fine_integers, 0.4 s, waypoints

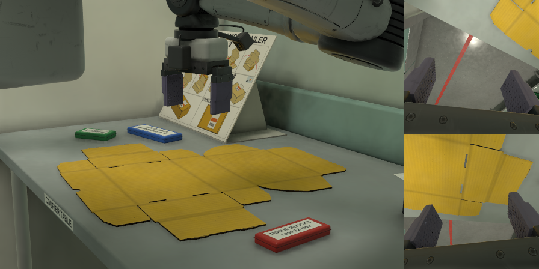R 446 52 170, 0 0 -100, 0 -100 0, 94. L 371 454 225, 0 0 -100, 0 -100 0, 94. Base. Camera -244 -599 336, 72 66 -23, 68 -73 0
44557,5230,17011,31415,-10,7,9400,37083,45430,22479,31409,19,-11,9400,0,0,0

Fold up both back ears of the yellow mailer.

45876,2575,14788,31387,-1275,-19,4971,43898,42580,18845,31362,-1363,-31,5154,-1,2,0
